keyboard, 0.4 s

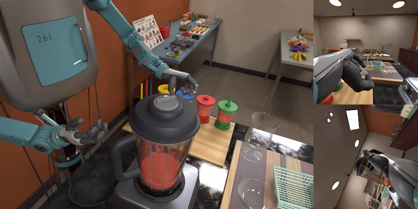R -130 353 466, 76 -51 40, 41 -8 -91, 0, tips 65 95 80, 23 80 105, 5 84 111. L 127 414 657, 24 62 -74, -94 34 -3, 14, tips 17 -26 107, 17 -67 108, 7 -44 74. Base. Camera 651, 3 56 83, 100 -5 0

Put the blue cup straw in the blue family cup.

L> a68 r4 s42 i9 e10 l3 x1
